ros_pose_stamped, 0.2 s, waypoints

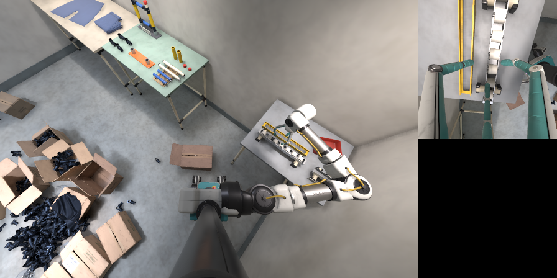R 418 -502 122, -6 -7 -100, -45 89 -4, 75, tips 0 -44 200, 38 22 200, -38 22 200. Base. Camera 48 -9 1026, 36 1 -93, 2 -100 -1
pose: {position: {x: 0.4179, y: -0.5019, z: 0.1220}, orientation: {x: 0.231, y: -0.972, z: 0.029, w: 0.038}}
gripper: {position: 0.0750}
thumb: {thumb_x: 0.0000, thumb_y: -0.0442, thumb_z: 0.1997}
index: {index_x: 0.0378, index_y: 0.0222, index_z: 0.1998}
middle: {middle_x: -0.0377, middle_y: 0.0219, middle_z: 0.1999}
base: {forward: 0.0000, left: 0.0000, turn_left: 0.000}

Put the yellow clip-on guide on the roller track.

pose: {position: {x: 0.4390, y: -0.5514, z: 0.1220}, orientation: {x: 0.319, y: -0.947, z: 0.017, w: 0.021}}
gripper: {position: 0.0772}
thumb: {thumb_x: 0.0000, thumb_y: -0.0448, thumb_z: 0.1996}
index: {index_x: 0.0387, index_y: 0.0226, index_z: 0.1998}
middle: {middle_x: -0.0384, middle_y: 0.0224, middle_z: 0.1999}
base: {forward: 0.0002, left: 0.0005, turn_left: 0.001}
